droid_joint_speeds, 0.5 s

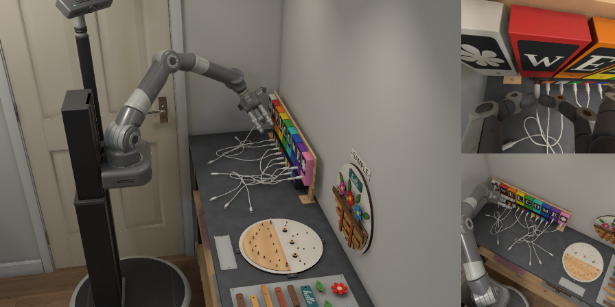R joints -53 50 -27 74 -20 42 125, 741 373 980, 55 -11 -83, -4 -99 11, 4, tips 0 -16 159, 30 125 157, 0 11 160, -30 126 155. Torso joints 765. Base. Camera 215 -1890 2144, 13 85 -50, 99 -16 -1

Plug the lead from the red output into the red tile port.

[0.06, 0.05, 0.03, -0.11, 0.01, 0.04, -0.07, 1.00, 0.000, 0.000, 0.000, 0.000, 0.000, 0.000, 0.000, 0.000, 0.000, 0.000, 0.000, 0.000, 0.000, 0.000, 0.000, 0.000]
